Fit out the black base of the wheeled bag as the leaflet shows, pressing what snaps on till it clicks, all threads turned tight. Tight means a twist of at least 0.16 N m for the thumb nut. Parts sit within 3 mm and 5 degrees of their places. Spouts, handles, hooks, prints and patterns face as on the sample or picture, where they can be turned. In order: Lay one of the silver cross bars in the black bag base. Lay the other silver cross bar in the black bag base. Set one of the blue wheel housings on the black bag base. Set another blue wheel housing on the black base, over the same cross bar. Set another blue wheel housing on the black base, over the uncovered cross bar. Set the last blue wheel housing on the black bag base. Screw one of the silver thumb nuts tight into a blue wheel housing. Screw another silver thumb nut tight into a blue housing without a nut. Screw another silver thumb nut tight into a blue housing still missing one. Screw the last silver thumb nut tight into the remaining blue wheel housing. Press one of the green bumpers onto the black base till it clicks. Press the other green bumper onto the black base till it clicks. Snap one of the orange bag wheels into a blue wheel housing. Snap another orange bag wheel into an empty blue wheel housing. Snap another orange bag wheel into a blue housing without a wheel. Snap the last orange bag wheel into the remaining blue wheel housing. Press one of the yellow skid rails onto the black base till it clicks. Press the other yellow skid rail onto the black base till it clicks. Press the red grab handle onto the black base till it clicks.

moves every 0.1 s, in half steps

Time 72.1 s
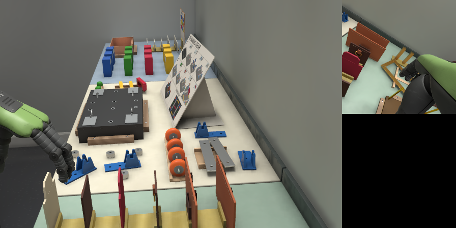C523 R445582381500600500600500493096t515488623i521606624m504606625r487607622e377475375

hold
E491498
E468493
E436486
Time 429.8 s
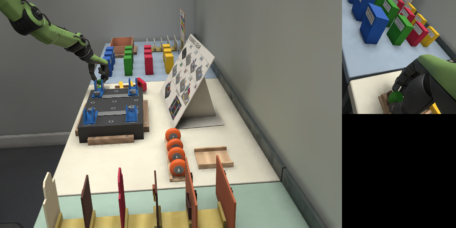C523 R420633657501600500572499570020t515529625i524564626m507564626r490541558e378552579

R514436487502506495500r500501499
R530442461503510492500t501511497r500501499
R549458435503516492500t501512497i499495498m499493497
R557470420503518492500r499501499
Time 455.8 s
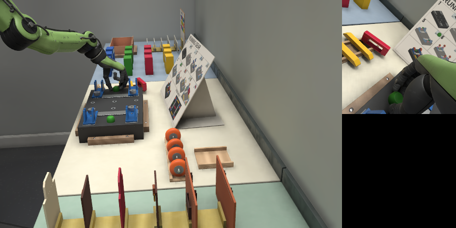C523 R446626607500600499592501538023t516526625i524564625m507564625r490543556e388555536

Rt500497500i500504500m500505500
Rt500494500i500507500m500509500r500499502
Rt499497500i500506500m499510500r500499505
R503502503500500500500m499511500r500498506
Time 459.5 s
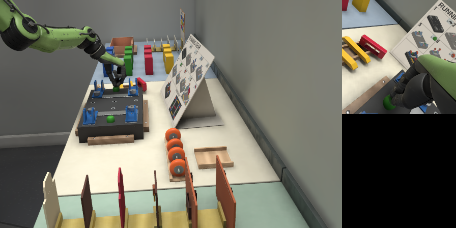C523 R446621607501600498593499538000t515541625i523550626m507552625r490540566e389555534

Rt500507498m500499499r500500497
Rt501505499i500500499m500501500
R500502500t501505499m499500500r500501498
R497506500t501505498
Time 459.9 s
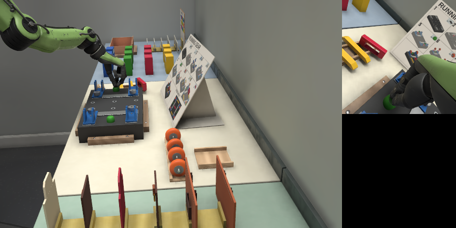C523 R446621607501600498593499538000t514541625i523549625m506553625r490540563e389555534

R496512498501500501500m500499500
R496516496t502506498i500499500r500500501
R497522494500502503500t503516494i499495498m500494497r500500499
R499528493497502503500t504523490i497491495m499490494r500500498
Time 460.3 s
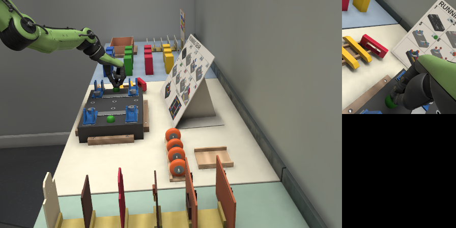C523 R445622607501600500593499537000t513544624i524549625m506553625r490541563e389555535

R499534490t505523490i497490495m499489494r500500497
R499538487496500504500t505527487i496487494m499488493r500500497
R498542486t505526487
Rr500501497
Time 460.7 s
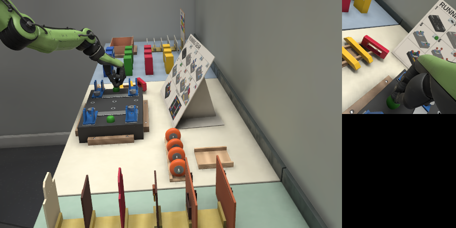C523 R445622608501600500592499538000t512547623i521549625m506553625r490541559e388555536

hold
Rr500501498
Rr500501498
R500538483t506522489i499489494m499489494r500501499
R503530486t505504497i501502499m500502498r500499503
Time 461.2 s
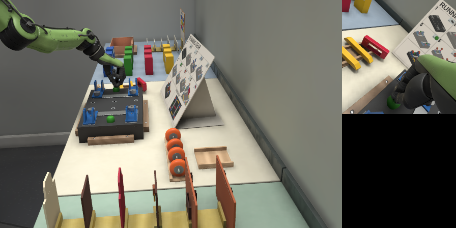C523 R445623608501600500592499538000t511547623i521549625m505553625r490543556e388555536

R505514490496502501500t504478502i503520502m501520501r500499506
R506488494497502500500t503466502i503532501m501526501r500498509
R506460500499502496500t503465502i502534501m501523501
R503436503500502494500t501482500i501519499
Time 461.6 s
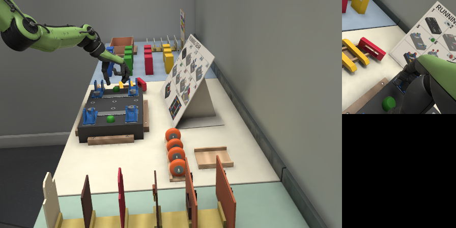C523 R446617607502600499593498537051t515514625i524582625m506579625r490540565e389555533

R497436500500502494500i500505499m500506500
R496454501499502496500t500499500i500499500m500502500
R499476501
R501490501
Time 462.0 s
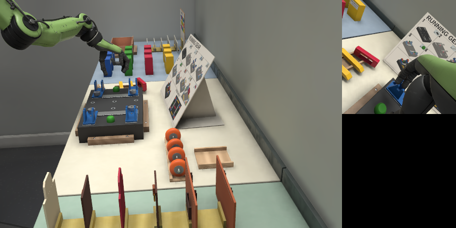C523 R446609607505600499593496536056t515511625i524583625m506583625r490540566e392553531

hold
hold
hold
hold
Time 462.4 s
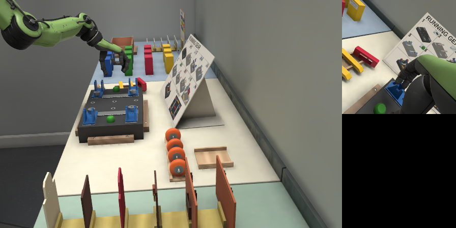C523 R446609607505600498593496536056t515511624i524582625m506583625r490540566e392553531

hold
hold
R499500501
R499500501
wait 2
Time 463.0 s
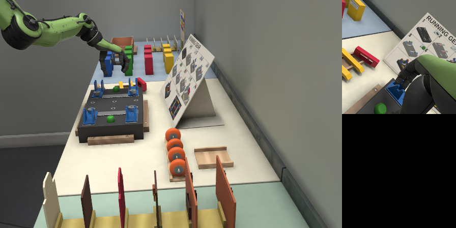C523 R446609608505600498593496536056t515511624i524582625m506583625r490540566e392553531

B500500498
B500500492
R500500500 B500500481
B500500470
